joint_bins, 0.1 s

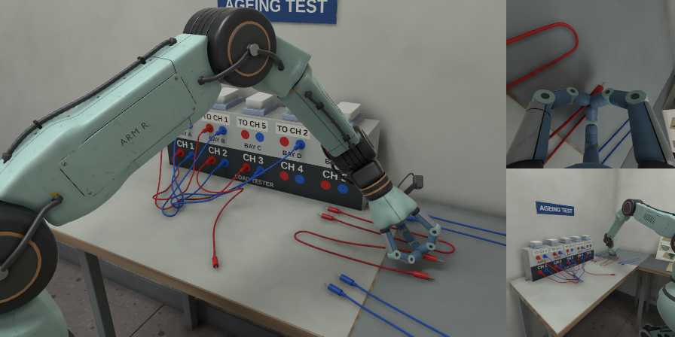R joints 15 48 79 124 -41 -10, 568 -311 30, 9 -62 -78, -80 -51 31, 2, tips 0 -9 132, 6 4 129, -8 7 132. Torso joints 218. Base. Camera -153 -468 546, 71 56 -43, 61 -79 -3

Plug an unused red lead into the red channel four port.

122 114 155 94 133 147 0 128 129 128 128 127 127 129 128 127 128 128 128 128
